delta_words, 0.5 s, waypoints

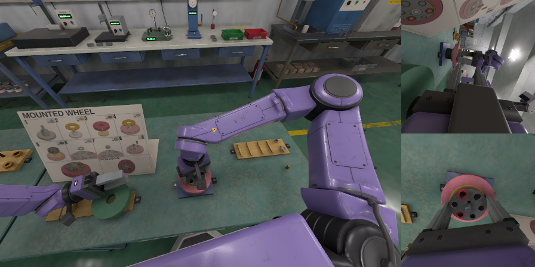R -23 491 211, 0 100 0, -89 0 -45, 80. L -268 458 185, 94 0 34, 0 -100 0, 32. Base. Head -14 50. Camera 585, 0 77 64, 100 0 0

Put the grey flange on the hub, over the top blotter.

R near 1 tipaway 0 open 14 L near 1 B500500500
